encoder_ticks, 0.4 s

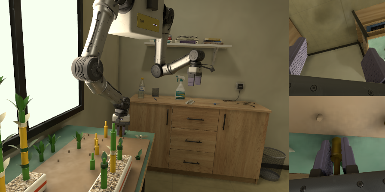R joints 6 30 -102 91 0 -60 147, 25 -136 29, 0 0 -100, -73 -68 0, 17. L joints -16 14 -3 133 14 -115 13, 273 264 309, 0 0 -100, 0 -100 0, 94. Torso joints 652. Base. Camera 758 -923 441, -58 79 -18, 80 60 4
2121,2393,889,3080,2053,1366,3721,17,1869,2210,2015,3556,2210,740,2195,94,652,0,0,2048

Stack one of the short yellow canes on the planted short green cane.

2156,2475,894,3216,2079,1316,3697,0,1870,2210,2014,3555,2210,740,2195,94,652,0,0,2048
